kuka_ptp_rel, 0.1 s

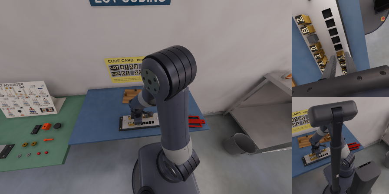R joints -31 29 117 0 34 121, 329 163 59, 0 0 -100, -100 0 0, 24. Torso joints 542. Base. Head -6 50. Camera 17 146 713, 63 -7 -77, -11 -99 0

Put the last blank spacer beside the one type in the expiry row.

PTP_REL {A1 0.64, A2 -0.55, A3 -1.23, A4 0.00, A5 1.68, A6 -2.64}
GRIP(30.1)
